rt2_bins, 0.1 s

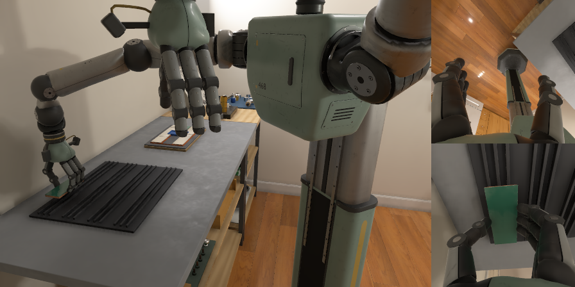R 645 -395 62, -3 1 -100, -79 61 3, 45, tips 0 -30 144, 23 32 146, 0 32 146, -23 32 146. L 444 201 423, 0 0 -100, 0 -100 0, 126, tips 0 76 145, 23 -74 147, 0 -74 147, -23 -74 147. Base. Camera 585 637 537, -39 -85 -35, -91 41 0

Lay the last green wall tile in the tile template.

0 112 116 132 128 128 128 195 128 127 129 128 128 128 128 129 129 128 128 128 128 128 128 128 128 128 0 128 128 128 128 128 128 128 128 128 128 128 128 128 128 128
